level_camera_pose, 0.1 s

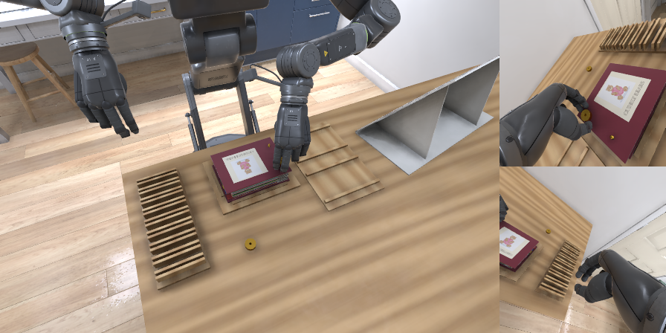R -241 358 387, 0 100 0, 32 0 -95, 10, tips 15 34 124, 24 59 125, 7 59 125, -10 40 66, -22 39 60. L 75 493 411, -1 100 -2, 10 2 99, 27, tips 15 -26 124, 24 -68 126, 7 -68 125, -10 -41 65, -22 -40 58. Base. Camera 556, 0 79 62, 100 0 0
R440590347500600500532500405010t500500500i500500500m500500500r500500500l500500500 L519623353499600498510502599027t500500500i500500500m500500500r500500500l500500500 B500500500

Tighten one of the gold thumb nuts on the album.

Rt501500500m500501500l500499499 L519623353501600498460502592027l501500501
